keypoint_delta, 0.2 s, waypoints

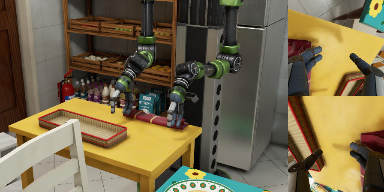R -103 612 1556, -18 94 -29, 61 33 72, 70, tips 0 -44 146, 12 43 147, -12 43 147. L 118 614 1418, -18 94 -29, -36 -33 -87, 70, tips 0 44 145, 12 -43 147, -12 -43 147. Base. Camera 666, 0 33 94, 100 0 0

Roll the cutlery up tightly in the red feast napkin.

R503516505497498497502501503t500500500i500500500m500500500 L505513508497499496500502504t500500500i500500500m500500500
